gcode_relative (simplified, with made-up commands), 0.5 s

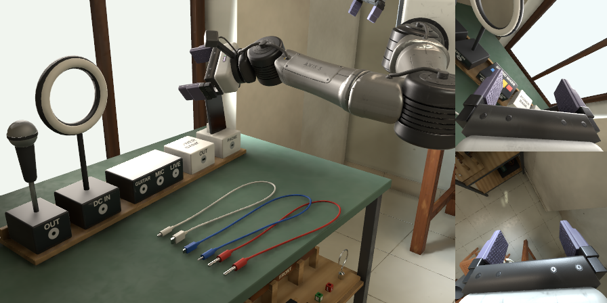R 351 -448 358, 32 30 -90, 85 -51 13, 94. L 413 544 316, 96 16 -22, 26 -77 58, 94. Base. Camera -155 1317 529, 49 -79 -38, -85 -53 0

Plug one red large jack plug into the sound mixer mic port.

T2 G91 G1 X-54.1 Y37.6 Z-50.5 A-4.1 B12.4 C9.9 S94.0
